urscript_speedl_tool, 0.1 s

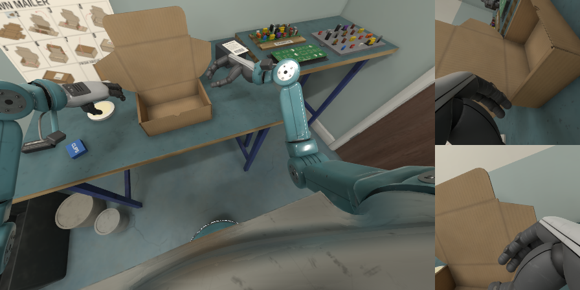R -17 301 426, -87 46 -20, -32 -21 93, 26, tips 15 27 124, 21 67 126, 4 68 126. L -345 334 345, -24 86 45, -73 15 -67, 62, tips 15 -9 125, 21 -88 126, 4 -84 126. Base. Camera 1219, 0 86 51, 100 0 0

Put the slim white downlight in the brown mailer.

speedl(in_tool([0.000, 0.000, 0.000, 0.00, 0.00, 0.00]), a=5) # right
rq_move(186) # right
set_thumb([0.000, 0.000, 0.000]) # right
set_index([0.000, 0.000, 0.000]) # right
set_middle([0.000, 0.000, 0.000]) # right
speedl(in_tool([-0.186, 0.095, 0.149, -0.37, 0.60, -1.03]), a=5) # left
rq_move(9) # left
set_thumb([-0.006, 0.039, 0.005]) # left
set_index([0.000, -0.013, 0.003]) # left
set_middle([-0.002, -0.056, 0.001]) # left
set_base([0.000, 0.000, 0.00])
